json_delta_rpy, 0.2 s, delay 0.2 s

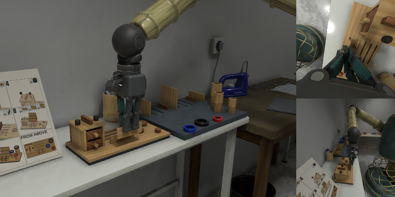R 582 234 76, 0 -1 -100, 99 -13 0, 3. Camera 20 766 377, 65 -71 -28, -73 -68 2

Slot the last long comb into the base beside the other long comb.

{"arm": {"position": {"x": 0.0, "y": 0.9, "z": -0.6}, "grip": 0.00}}
